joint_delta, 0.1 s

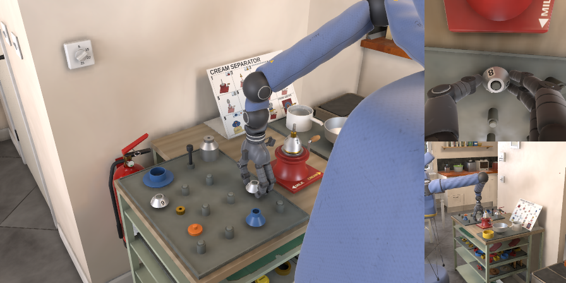R joints 103 19 -121 111 -61 3 -13, 665 -16 33, 0 0 -100, -98 -20 0, 53, tips 0 -38 177, 15 37 178, -15 37 178. Torso joints 664. Base. Camera -289 521 849, 80 -33 -51, -39 -92 -3

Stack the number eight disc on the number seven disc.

R512503508506492511503485t500505499i500496499m500496500 B500500500
